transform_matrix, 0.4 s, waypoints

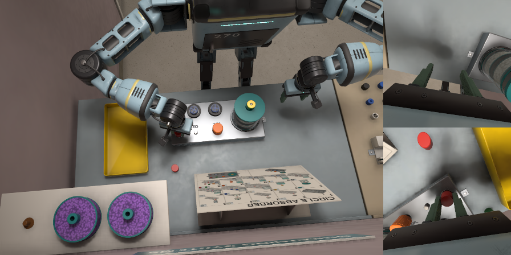R 408 -258 74, 0 0 -100, -34 -94 0, 27. L 328 181 131, 0 0 -100, 4 -100 0, 65. Base. Camera 736 -205 1133, -31 0 -95, 7 100 -2
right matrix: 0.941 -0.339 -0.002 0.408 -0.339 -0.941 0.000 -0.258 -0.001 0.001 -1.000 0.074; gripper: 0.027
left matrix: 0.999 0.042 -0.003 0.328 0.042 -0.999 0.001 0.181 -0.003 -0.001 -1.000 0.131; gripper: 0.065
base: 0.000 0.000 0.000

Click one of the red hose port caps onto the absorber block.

right matrix: 0.941 -0.338 0.001 0.408 -0.338 -0.941 0.001 -0.258 0.001 -0.001 -1.000 0.066; gripper: 0.015
left matrix: 0.999 0.042 -0.002 0.328 0.042 -0.999 0.001 0.181 -0.002 -0.001 -1.000 0.131
